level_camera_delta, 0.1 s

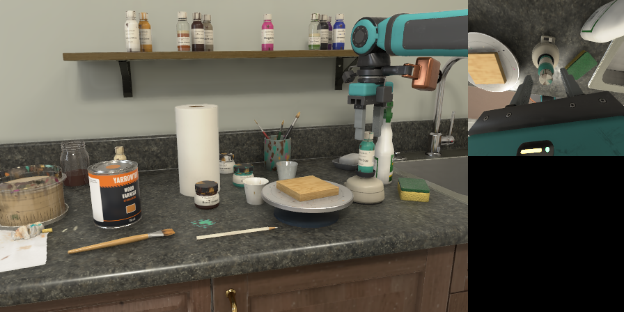R 322 170 895, 0 100 0, 81 0 58, 55. Camera 337, 0 24 97, 100 2 0

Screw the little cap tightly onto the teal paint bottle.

R500479500500493500500
